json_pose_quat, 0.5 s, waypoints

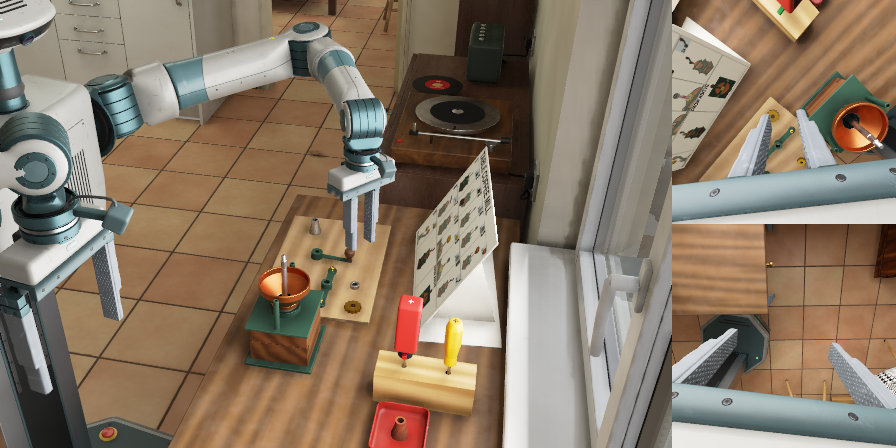R 448 -357 461, 0 0 -100, 0 -100 0, 128. L 587 286 250, 1 -1 -100, -50 -87 0, 36. Base. Camera 987 -892 1080, -30 79 -54, 93 36 1
{"right": {"position": [0.448, -0.357, 0.461], "rotation": [0.001, -1.000, 0.000, 0.001], "gripper": 0.128}, "left": {"position": [0.587, 0.286, 0.250], "rotation": [0.002, 0.966, -0.259, 0.006], "gripper": 0.036}, "base": [0.000, 0.000, 0.000]}

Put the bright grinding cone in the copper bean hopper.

{"left": {"position": [0.460, 0.462, 0.237], "rotation": [0.000, 0.993, -0.116, 0.000]}}
